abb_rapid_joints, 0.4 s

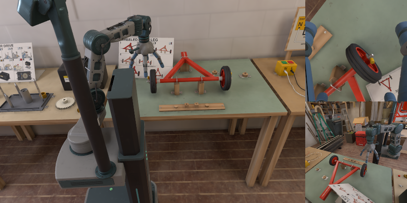R joints 99 43 13 82 -23 83 -27, -243 -434 257, 0 -6 -100, -4 -100 6, 160, tips 0 -93 157, 93 0 157, 0 93 157, -94 0 158. Torso joints 565. Base. Camera -296 752 875, 2 -80 -60, -100 2 -6
MoveAbsJ [98.8,43.2,12.9,81.6,-23.4,83.0,-26.6], vmax, fine, tool0;
g_MoveTo 160.4;
Set_thumb [0.0,-93.4,157.4];
Set_index [93.3,0.0,157.4];
Set_middle [0.0,93.1,157.4];
Set_ring [-93.8,0.0,157.7];
Set_torso [564.9];
Set_base [0.0,0.0,0.0];

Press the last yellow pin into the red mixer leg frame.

MoveAbsJ [99.1,43.1,13.0,81.6,-23.8,83.2,-26.4], vmax, fine, tool0;
Set_thumb [0.0,-93.6,157.3];
Set_index [93.4,0.0,157.2];
Set_middle [0.0,93.4,157.3];
Set_ring [-94.0,0.0,157.2];
Set_base [-0.1,0.0,0.0];
